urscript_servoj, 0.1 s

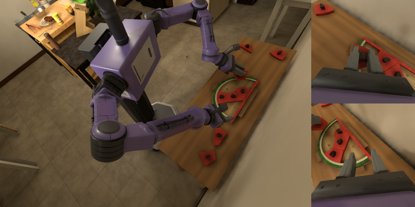R joints 127 41 35 117 18 12 89, 560 -92 88, 57 56 -60, 70 -72 -1, 40. L joints 79 51 88 120 -4 94 61, 580 182 83, 79 15 -59, 19 -98 1, 24. Torso joints 719. Base. Camera 508 -454 773, -37 39 -84, 90 39 -21
servoj([2.2201, 0.7170, 0.6031, 2.0392, 0.3198, 0.2052, 1.5516]) # right
rq_move(147) # right
servoj([1.3840, 0.8895, 1.5345, 2.0923, -0.0626, 1.6470, 1.0647]) # left
rq_move(189) # left
set_torso([0.719])
set_base([0.000, 0.000, 0.0000])

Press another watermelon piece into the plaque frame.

servoj([2.2909, 0.8666, 0.5071, 2.1900, 0.2002, 0.4532, 1.5718]) # right
servoj([1.4099, 0.7189, 1.4811, 1.9981, -0.1566, 1.8752, 1.1205]) # left
rq_move(255) # left
